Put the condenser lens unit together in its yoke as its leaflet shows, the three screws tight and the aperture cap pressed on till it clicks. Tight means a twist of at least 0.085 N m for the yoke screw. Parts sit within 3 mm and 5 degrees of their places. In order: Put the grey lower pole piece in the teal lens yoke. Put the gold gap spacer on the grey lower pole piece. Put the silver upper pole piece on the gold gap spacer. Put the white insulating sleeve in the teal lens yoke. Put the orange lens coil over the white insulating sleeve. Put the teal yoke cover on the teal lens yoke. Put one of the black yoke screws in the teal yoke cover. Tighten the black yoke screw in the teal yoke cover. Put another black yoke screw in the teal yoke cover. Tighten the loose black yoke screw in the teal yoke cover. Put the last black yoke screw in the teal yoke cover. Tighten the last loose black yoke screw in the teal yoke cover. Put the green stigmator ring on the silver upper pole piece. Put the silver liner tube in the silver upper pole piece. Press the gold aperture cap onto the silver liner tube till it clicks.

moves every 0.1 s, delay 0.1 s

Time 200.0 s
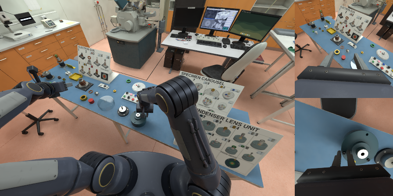C551 R497670343500600500400500492017e521555294 L382603355480557579597500525066e421540241

R500499499500448500500
R500499499500449500500
R501500499500448500500
R501500499500449500500
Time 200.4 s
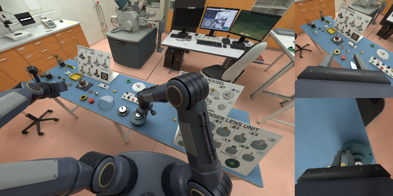C551 R497670343501600500435501424017e529555299 L382603355480557579597500525066e421540241

R501499499500448500500
R501499499500448500500e515504509
R501499499500449500500
R501500499500448500500
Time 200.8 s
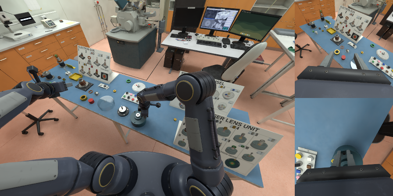C551 R497670343500600500509500400017e537556304 L382603355480557579597500525066e421540241

R501500499500449500500
R501500498499448499500
R501499499500448500500
R501499499500449500500
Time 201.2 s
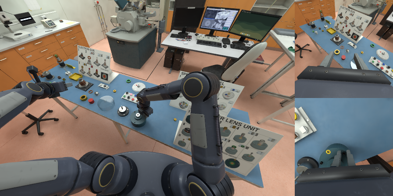C551 R497670343501600500576499435017e544559308 L382603355480557579597500525066e421540241

R501499499500448500500
R500500499500448500500
R501500499500447500500
R501499499500451500500
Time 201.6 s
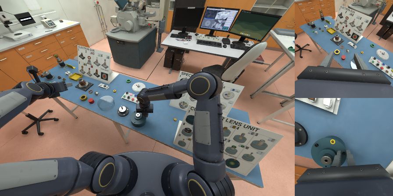C551 R497670343501600500600499508017e550563312 L382603355480557579597500525066e421540241

R501499499500470500500
hold
hold
R500499499500500500483
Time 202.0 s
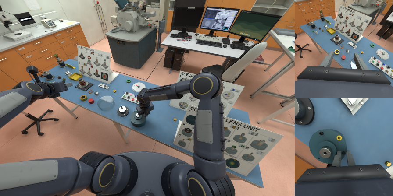C551 R497670343501600501590499544017e554566314 L382603355480557579597500525066e421540241

hold
hold
R501500499
hold
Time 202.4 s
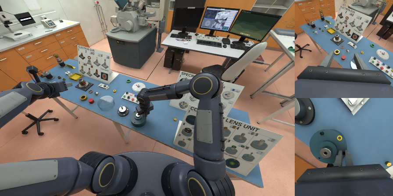C551 R497670343501600500590499544009e554566314 L382603355480557579597500525066e421540241

hold
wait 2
R502500499500522500500
R502500499500544500500
R501500499500551500500e484489490
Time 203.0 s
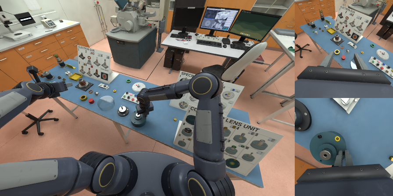C551 R497670343501600500597499523008e553565314 L382603355480557579597500525066e421540241

R501500499501552500500
R501500499501553500500
R501500499500552500500
R501500499500552500500
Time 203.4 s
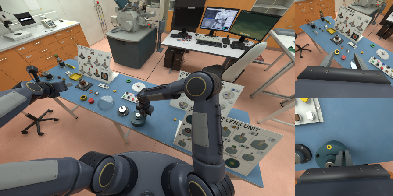C551 R497670343500600500585500447008e546561310 L382602356480557579597500525066e421540241

R501500499501551500500
R501500499501551500500
R501500499500552500500
R501500499500551500500
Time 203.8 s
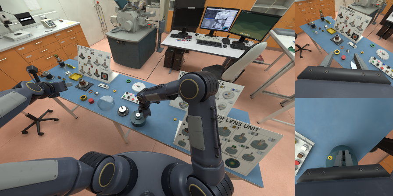C551 R497670343500600500523500403008e540557306 L382602356480557579597500525066e421540241

R501500499501553500500
R501500500501551500500
R501500500500551500500
R501500500500551500500e478498488
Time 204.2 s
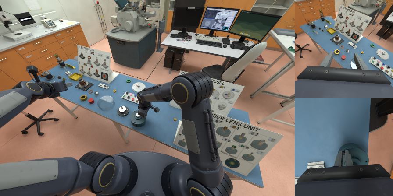C551 R497670343500600500448500415008e533555301 L382602356480557579597500525066e421540241

R501500500501552500500
R501500500501552499500
R501500500501552500500
R501500500501552500500
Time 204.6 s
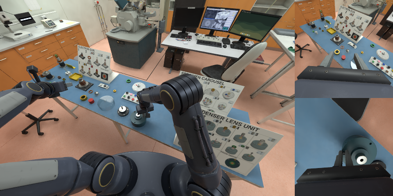C551 R497670343501600500403500477008e524555296 L382602356480557579597500525066e421540241

R501500500501551500500
R501500500500552500500
R501499499500487500500
hold
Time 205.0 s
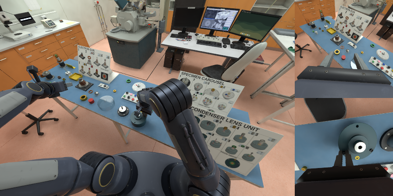C551 R497670343501600500409501542009e516556292 L382602356480557579597500525066e422540241

hold
hold
hold
R501499499500505500500
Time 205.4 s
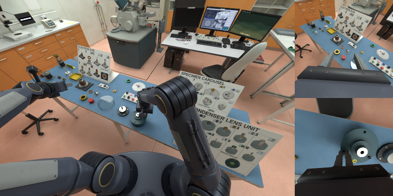C551 R497670343500600500401500514008e520555293 L382602355480557579597500525066e421540241

R501499499500509500500
R501499499500511500500
R501499499500511500500
R501499499500508500500
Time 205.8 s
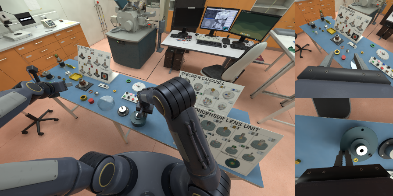C551 R497670343500600500404500527008e519555293 L382602355480557579597500525066e421540241

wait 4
R501499498
hold
hold
R502499498500505500500
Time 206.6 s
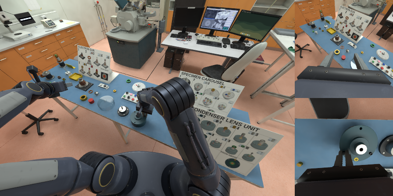C551 R497670343500600500405500531008e518555292 L382602355480557579597500525066e421540241

R502499498500510500500
R502499498500512500500
R501499499500496500500
hold
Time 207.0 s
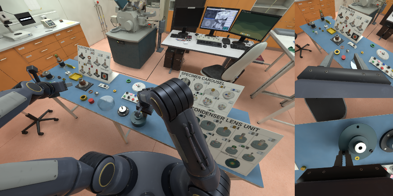C551 R497670343500600500409500541009e517555292 L382602355480557579597500525066e422540241

hold
hold
hold
R501499499500507500500
R501499499500515500500
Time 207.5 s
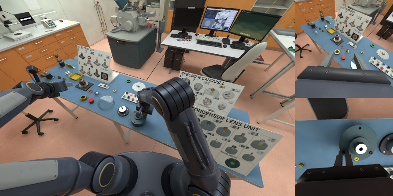C551 R497670343500600500406500535008e518555292 L382602355480557579597500525066e421540241

R501499499500519500500
R501499499500518500500
R501499499500511500500
hold
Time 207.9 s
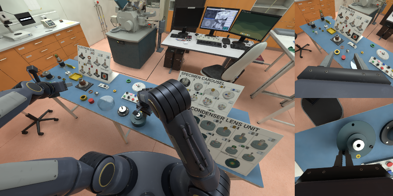C551 R497670343500600500418500557009e515556291 L382602355480557579597500525066e421540241

hold
R501499499501500500515
R501499499501500500509
hold
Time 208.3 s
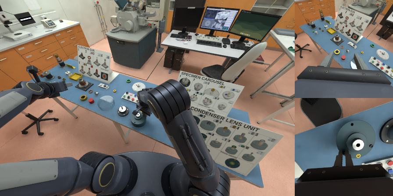C551 R497670343500600500419500558009e515556291 L382602356480557579597500525066e421540241

hold
hold
hold
hold
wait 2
